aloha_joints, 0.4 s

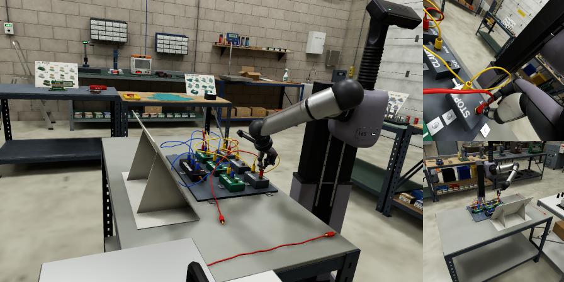R joints 108 13 -67 127 49 -66 127, 80 -377 96, -15 -8 -98, -50 87 0, 2, tips 12 28 104, 13 51 106, 6 36 62, -8 34 55. Torso joints 829. Base. Camera 1104 -745 503, -95 15 -29, 13 99 8
[1.882, 0.230, -1.168, 2.215, 0.852, -1.143, 2.224, 0.03, 0.012, 0.028, 0.104, 0.013, 0.051, 0.106, 0.006, 0.036, 0.062, -0.008, 0.034, 0.055, 0.829, 0.000, 0.000, 0.000]

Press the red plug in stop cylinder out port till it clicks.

[1.871, 0.256, -1.140, 2.201, 0.870, -1.127, 2.220, 0.01, 0.014, 0.042, 0.099, 0.016, 0.035, 0.100, 0.006, 0.036, 0.060, -0.008, 0.034, 0.053, 0.829, 0.000, 0.000, 0.000]
